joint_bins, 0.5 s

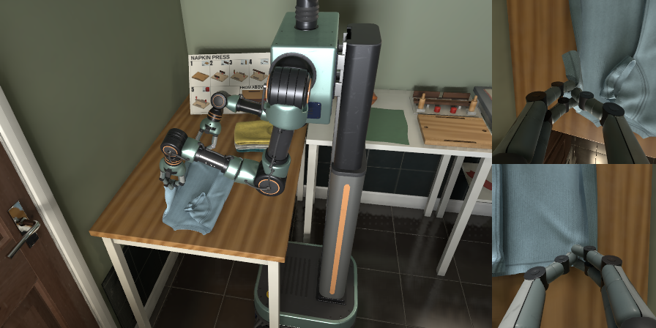R joints -3 -5 105 14 -82 -6, 482 -139 831, 34 32 -88, 93 3 37, 0, tips 0 -3 144, 12 4 147, -12 5 146. L joints 4 -6 110 7 -97 -2, 494 161 890, 30 -22 -93, -95 2 -31, 0, tips 0 4 144, 12 -6 148, -12 4 144. Torso joints 771. Base. Camera -28 1102 1740, 20 -77 -60, -98 -21 -5

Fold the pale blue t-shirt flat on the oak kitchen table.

128 128 128 128 128 128 0 128 128 128 128 129 128 128 129 129 128 128 128 128 128 128 0 128 128 128 128 128 128 128 128 128 128 128 128 128
